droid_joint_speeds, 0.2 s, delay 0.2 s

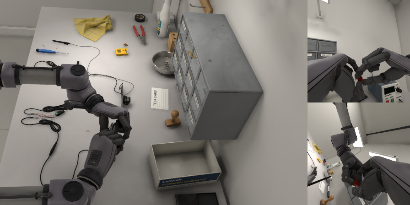R joints -2 -4 91 92 -62 -120, 469 1 224, 63 61 -47, -6 65 76, 11, tips 15 28 125, 22 64 125, 5 44 74, -11 40 66, -27 38 60. L joints -4 -7 93 78 -46 -53, 482 4 213, 28 -79 -55, -78 15 -61, 5, tips 15 -31 108, 22 -58 110, 5 -45 63, -12 -43 56, -28 -40 51. Torso joints 615. Base. Camera 420 -500 934, 18 67 -72, 98 -12 14

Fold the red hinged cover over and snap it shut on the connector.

[0.00, 0.00, 0.00, 0.00, 0.00, 0.00, 0.89, 0.002, 0.005, 0.003, 0.000, 0.000, 0.000, 0.000, 0.000, 0.000, 0.000, 0.000, 0.000, 0.000, 0.000, 0.000, 0.00, 0.00, 0.00, 0.00, 0.00, 0.00, 1.00, 0.000, 0.000, 0.000, 0.000, 0.000, 0.000, 0.000, 0.000, 0.000, 0.000, 0.000, 0.000, 0.000, 0.000, 0.000, 0.000, 0.000, 0.000, 0.00]
